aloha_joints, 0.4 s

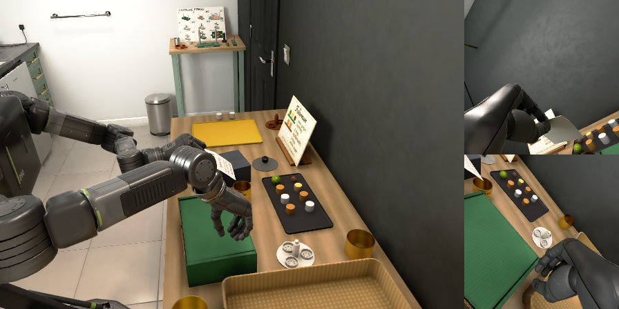R joints 114 54 -113 86 -85 61 -161, 555 -323 166, -16 -3 -99, 96 20 -16, 10, tips 15 35 124, 21 59 125, 4 59 125, -13 60 122, -27 62 110. L joints 59 11 -74 102 -35 -84 77, 573 -32 194, 85 4 -52, -52 -2 -85, 0, tips 15 -39 125, 17 -49 125, 6 -45 63, -10 -43 56, -22 -42 51. Torso joints 317. Base. Camera 428 -911 731, 21 83 -51, 97 -26 -3
[1.027, 0.193, -1.296, 1.775, -0.605, -1.464, 1.341, 0.00, 0.015, -0.039, 0.125, 0.017, -0.049, 0.125, 0.006, -0.045, 0.063, -0.010, -0.043, 0.056, -0.022, -0.042, 0.051, 1.987, 0.943, -1.968, 1.493, -1.491, 1.056, -2.807, 0.10, 0.015, 0.035, 0.124, 0.021, 0.059, 0.125, 0.004, 0.059, 0.125, -0.013, 0.060, 0.122, -0.027, 0.062, 0.110, 0.317, 0.000, 0.000, 0.000]

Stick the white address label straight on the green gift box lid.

[1.076, -0.049, -1.377, 1.588, -0.603, -1.481, 1.372, 0.00, 0.017, -0.051, 0.121, 0.019, -0.041, 0.122, 0.006, -0.045, 0.063, -0.010, -0.043, 0.056, -0.021, -0.041, 0.052, 1.989, 0.944, -1.970, 1.489, -1.492, 1.061, -2.812, 0.10, 0.015, 0.034, 0.124, 0.021, 0.059, 0.125, 0.004, 0.060, 0.125, -0.013, 0.060, 0.122, -0.027, 0.062, 0.110, 0.317, 0.000, 0.000, 0.000]
